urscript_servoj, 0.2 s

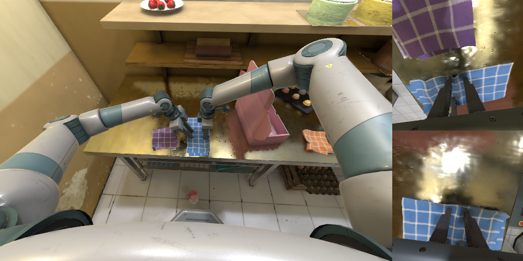R joints 92 11 -125 93 90 -55 -9, 571 -25 14, 0 0 -100, -100 -1 0, 30. L joints 56 34 -75 100 -106 66 151, 570 53 18, 1 -44 -90, 100 2 0, 28. Torso joints 777. Base. Head 3 54. Camera 127 5 672, 58 3 -81, 5 -100 0
servoj([1.5987, 0.1930, -2.1799, 1.6270, 1.5627, -0.9635, -0.1514]) # right
rq_move(196) # right
servoj([0.9763, 0.5904, -1.3131, 1.7472, -1.8553, 1.1569, 2.6350]) # left
rq_move(199) # left
set_torso([0.777])
set_base([0.000, 0.000, 0.0000])
set_head([0.0499, 0.9482])

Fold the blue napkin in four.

servoj([1.5952, 0.1891, -2.1798, 1.6222, 1.5624, -0.9635, -0.1599]) # right
rq_move(210) # right
servoj([0.9747, 0.5917, -1.3159, 1.7430, -1.8574, 1.1579, 2.6316]) # left
rq_move(208) # left
